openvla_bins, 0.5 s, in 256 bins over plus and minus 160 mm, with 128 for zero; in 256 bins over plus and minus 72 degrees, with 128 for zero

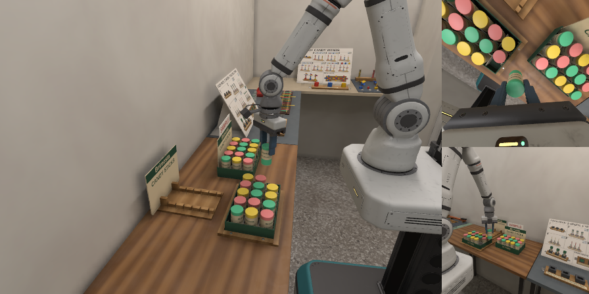R 158 7 898, 3 89 46, -49 -39 78, 35. Base. Camera 569, -4 -89 -45

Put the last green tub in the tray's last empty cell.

138 157 85 128 128 128 67 128 128 128
